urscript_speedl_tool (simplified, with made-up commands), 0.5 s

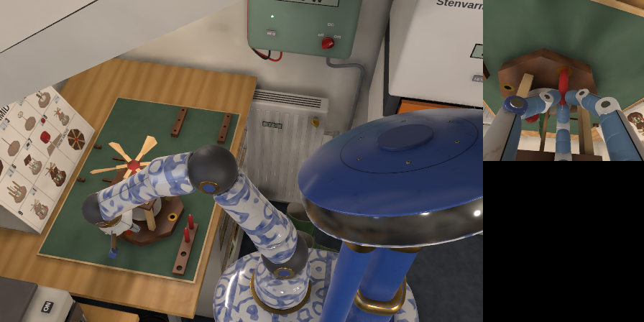R -318 1166 753, 1 90 44, -89 -19 42, 8, tips 0 -13 146, 10 6 146, -11 6 146. Base. Camera 2062, 0 77 64, 100 0 0

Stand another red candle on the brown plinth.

speedl(in_tool([0.005, -0.001, 0.009, 0.00, 0.00, 0.00]), a=5)
rq_move(255)
set_thumb([0.000, 0.000, 0.000])
set_index([0.003, 0.001, 0.001])
set_middle([0.000, 0.000, 0.000])
set_base([0.000, 0.000, 0.000])
